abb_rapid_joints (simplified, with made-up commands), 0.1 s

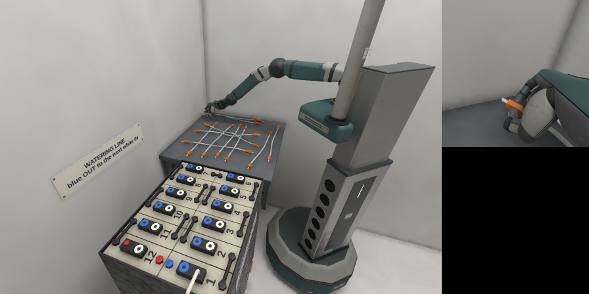R joints -35 81 53 -10 40, 698 492 875, 10 55 -83, 98 7 17, 2, tips 18 34 106, 18 58 107, 6 44 63. Torso joints 744. Base. Camera -607 847 1479, 79 -28 -54, -34 -94 -1
MoveAbsJ [-35.3,81.4,53.0,-10.2,39.8], v10, fine, tool0;
g_MoveTo 1.8;
Set_thumb [17.7,34.0,105.6];
Set_index [18.5,57.7,107.1];
Set_middle [6.4,43.9,63.0];
Set_torso [744.5];
Set_base [0.0,0.0,0.0];

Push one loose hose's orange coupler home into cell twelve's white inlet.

MoveAbsJ [-35.5,78.6,58.1,-17.5,31.7], v300, fine, tool0;
g_MoveTo 0.0;
Set_thumb [19.2,43.4,100.6];
Set_index [20.5,47.6,101.1];
Set_middle [6.4,43.9,62.9];
